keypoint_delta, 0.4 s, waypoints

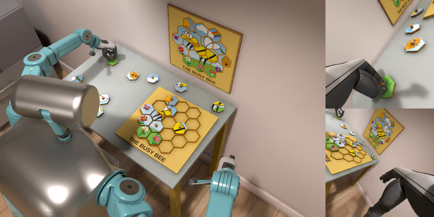R 147 912 383, 0 100 0, 40 0 92, 96, tips 15 -12 123, 21 106 124, 4 106 125. L -334 1077 1148, 0 100 0, -85 0 -53, 0, tips 15 -35 124, 16 -57 125, 7 -44 72. Base. Camera 1104, -4 80 60, 100 5 0

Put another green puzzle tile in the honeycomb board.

R500500500 L503468495503500502496500497t501489497i502510496m500500495 B500500500
